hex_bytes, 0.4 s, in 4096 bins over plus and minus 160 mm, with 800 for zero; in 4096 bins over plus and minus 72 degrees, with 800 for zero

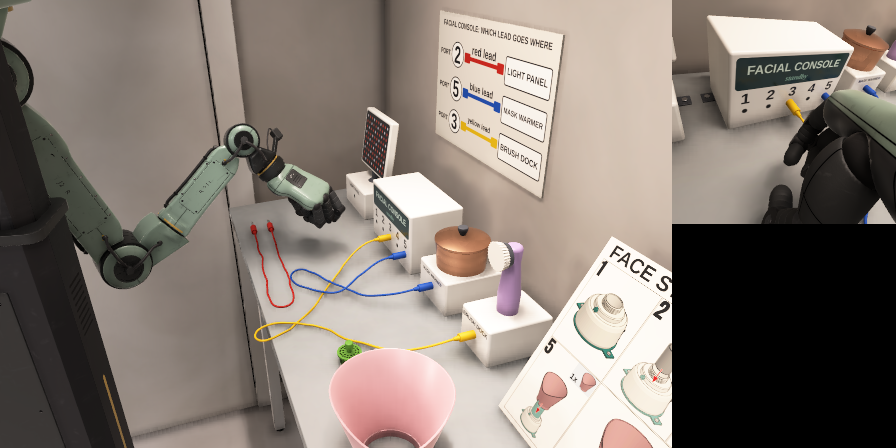R -61 573 1156, 17 93 32, 87 1 -49, 13, tips 22 34 129, 23 79 130, 8 53 89, -13 49 79. Base. Camera 639, -2 45 89, 100 5 0

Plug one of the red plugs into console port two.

7B13778189288004F8E3A800800800800800800800800800800800800800800800
